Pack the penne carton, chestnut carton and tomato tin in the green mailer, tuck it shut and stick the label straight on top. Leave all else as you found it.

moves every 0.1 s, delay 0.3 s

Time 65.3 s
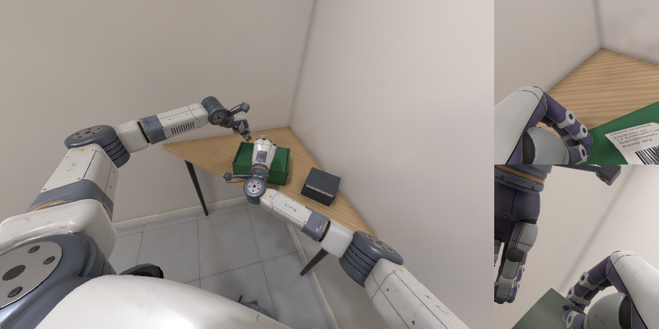C545 R519605378520540590509408539000t515541623i523552625m508550625r490543556l478542550e574609275 L504611396538592493478502403000t515458624i524450625m507450625r490459561l479460555e413569325 E522545

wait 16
Ri499494497m497487492
hold
hold
Rt499517493m500489494
hold
hold
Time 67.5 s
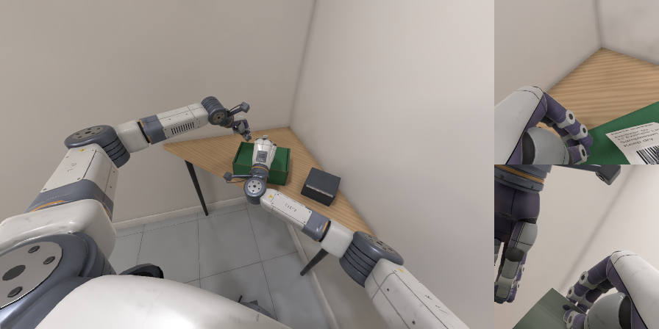C545 R519605378520540590509408539000t514541623i523552625m505550625r490543556l478542550e575609275 L504611396538592493478502403000t515458624i524450625m507450625r490459561l479460555e413569325 E522545

Rm503491495
hold
hold
Rm501489493
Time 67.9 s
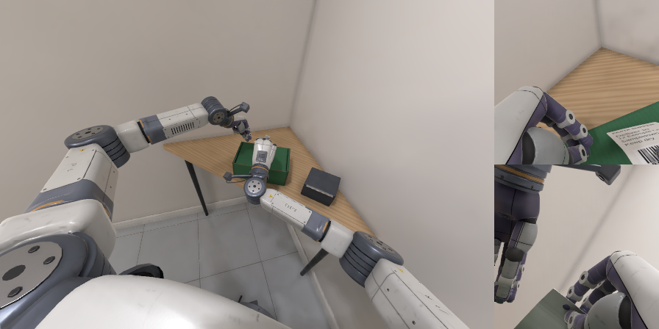C545 R519605378520540590509408539000t513541623i523553625m502549625r490543556l478542550e575609275 L504611396538592493478502403000t515458624i524450625m507450625r490459561l479460555e413569325 E522545

hold
hold
Rm503491495
hold
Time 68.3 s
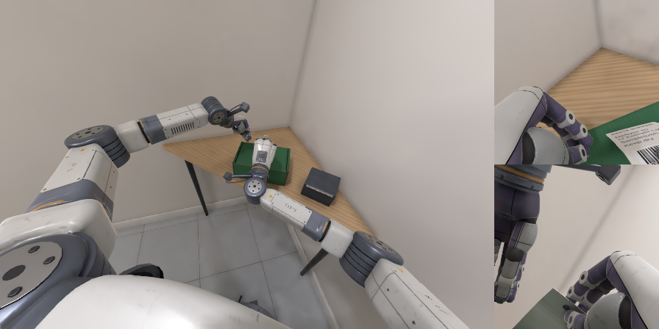C545 R519605378520540590509408539000t513541623i523553625m502549625r490543556l478542550e575609275 L504611396538592493478502403000t515458624i524450625m507450625r490459561l479460555e413569325 E522545

hold
Rt500517493i499493497m502490494
hold
hold
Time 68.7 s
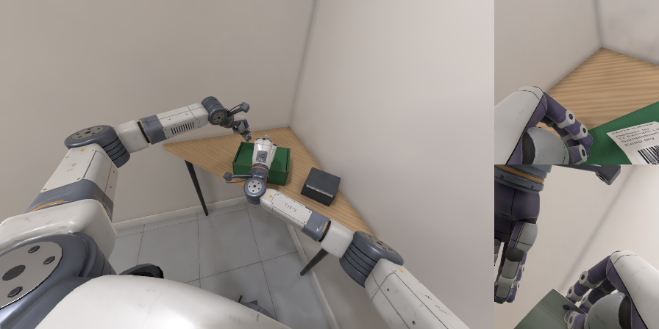C545 R519605378520540590509408539000t513541623i523553625m503549625r490543556l478542550e575609275 L504611396538592493478502403000t515458624i524450625m507450625r490459561l479460555e413569325 E522545

hold
hold
hold
hold
